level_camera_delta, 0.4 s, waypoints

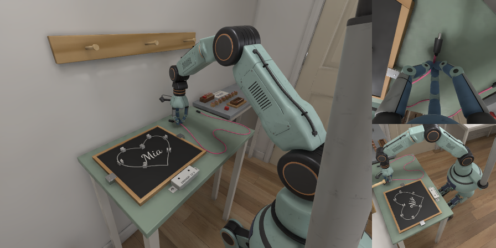R -21 456 816, 1 100 -1, 66 0 75, 0, tips 0 -10 148, 6 4 148, -3 4 147. Base. Camera 1271, 2 50 87, 100 -3 0

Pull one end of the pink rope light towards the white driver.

R469499477498437504539t500530480i467481470m530480470 B500500500
